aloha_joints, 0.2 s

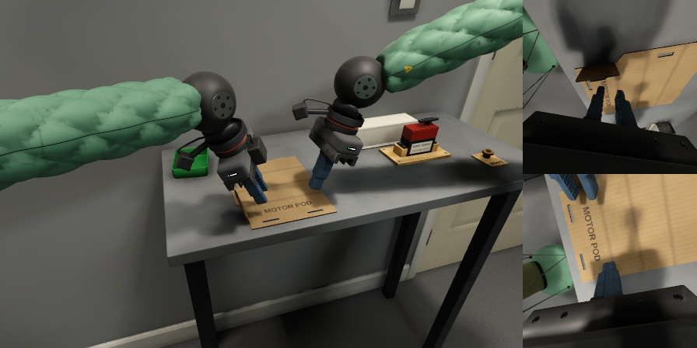R joints 131 31 -127 118 -57 47 -20, 652 -11 33, 3 32 -95, 100 -8 0, 0. L joints 113 51 -105 121 112 -63 -50, 649 109 45, 3 -40 -92, 90 -39 19, 20. Torso joints 446. Camera 182 276 404, 79 -29 -54, -35 -94 -2
[1.976, 0.888, -1.831, 2.116, 1.951, -1.101, -0.869, 0.18, 2.290, 0.545, -2.217, 2.064, -0.988, 0.812, -0.346, 0.00, 0.446]

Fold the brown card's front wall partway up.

[1.977, 0.875, -1.813, 2.110, 1.862, -1.120, -1.132, 0.00, 2.281, 0.517, -2.216, 1.981, -0.974, 0.883, -0.393, 0.14, 0.447]
